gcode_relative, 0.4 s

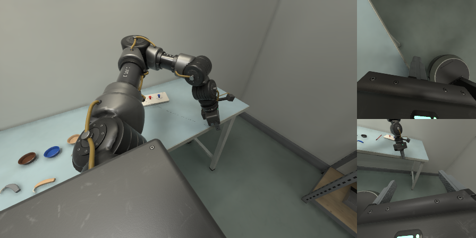R 505 -104 1031, 19 91 -38, 90 -1 43, 110. L 478 322 802, 32 -28 -91, -66 -75 0, 0. Camera 95 70 1246, 40 61 -68, 84 -54 0

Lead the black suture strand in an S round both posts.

T2 G91 G1 X-4.3 Y4.6 Z48.9 A0.5 B0.9 C0.0 S0.2
